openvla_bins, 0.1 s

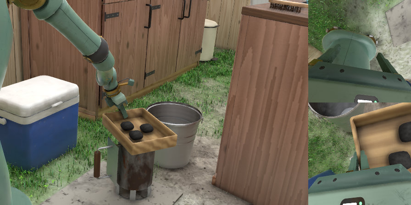R -131 53 1713, 31 77 55, 50 36 -79, 8. L -581 25 1236, -3 98 19, 96 -3 27, 110. Camera 1022, 8 -92 -38

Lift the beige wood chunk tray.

128 128 128 128 128 128 0 128 128 128 128 128 128 255
